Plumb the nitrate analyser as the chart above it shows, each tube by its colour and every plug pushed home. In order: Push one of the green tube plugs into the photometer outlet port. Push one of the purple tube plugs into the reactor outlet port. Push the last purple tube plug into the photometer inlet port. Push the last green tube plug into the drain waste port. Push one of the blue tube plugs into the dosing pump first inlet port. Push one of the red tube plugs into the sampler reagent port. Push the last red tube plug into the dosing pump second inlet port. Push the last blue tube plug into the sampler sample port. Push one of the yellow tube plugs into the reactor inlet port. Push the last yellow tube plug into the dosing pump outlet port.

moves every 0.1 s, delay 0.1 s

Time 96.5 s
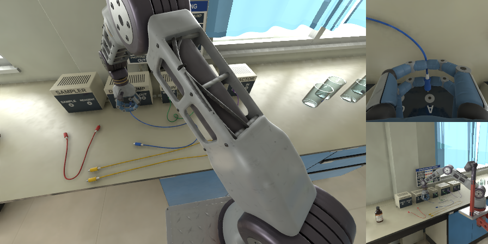C549 R434622382500600495401499485000t518494629i518505630m482512628r482489627e486515322 E491549

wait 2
R498500503
R496501507
R496501509
R497500509
R499500508
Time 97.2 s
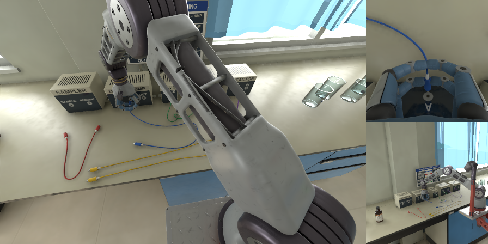C549 R432622385500600495401499485000t518494629i518505630m482512628r482489627e485518324 E491549

R499501506
R499500505
R499500505
R499500506
R499500508
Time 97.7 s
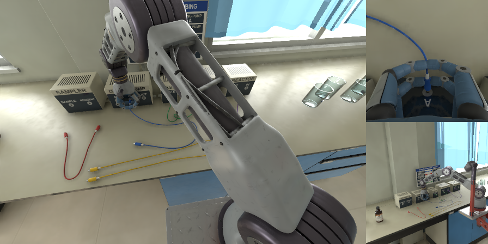C549 R432623388500600495401499485000t518494629i518505630m482512628r482489627e485520325 E491549

R499499510
R498499512
R498500513
R498499514
R498499511
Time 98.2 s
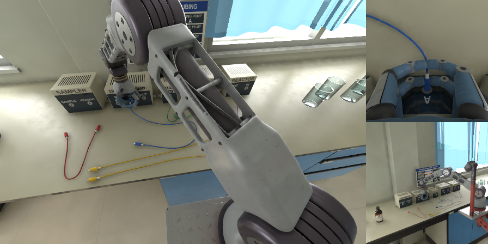C548 R432623390500600495401500485000t518494629i518505630m482511628r482489627e485522326 E491549

R498500510t501522481i500467467m500468474r500532475
R499500507t500514488i500476479m500477484r500524484
R500500504t500496498i500499495m500496497r500504498
R500500503t500482504i500518501m500512503r500488503
R500501502t500480503i500522502m500514503r500485503
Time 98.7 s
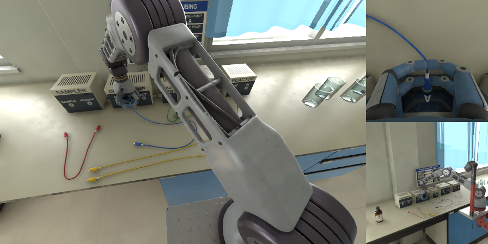C548 R432622390500600496401499485000t518491628i518506629m482513628r482488628e485521326 E491549

Rt500484502i500520502m500515502r500485502
R500500498t500494500i500509501m500507501r500493501
Rt500500499i500502500m500501500r500499500
Rt500502500
hold
